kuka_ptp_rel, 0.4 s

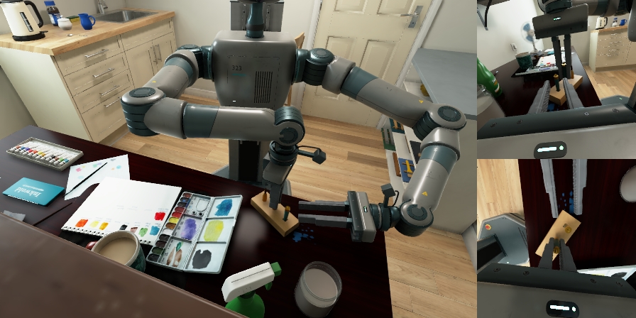R joints 93 5 -90 94 -87 90 -157, 543 91 60, 0 0 -100, 92 -40 0, 14. L joints 76 55 -96 89 -10 61 -104, 583 164 73, -13 -98 -17, -99 14 0, 34. Torso joints 527. Base. Camera 1010 14 610, -76 -5 -64, -8 100 1

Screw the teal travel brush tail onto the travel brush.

R: PTP_REL {A1 3.39, A2 -0.11, A3 2.73, A4 -1.04, A5 3.54, A6 2.89, A7 -0.54}
R: GRIP(7.9)
L: PTP_REL {A1 -0.52, A2 -1.03, A3 0.23, A4 1.58, A5 -0.36, A6 -2.63, A7 0.33}
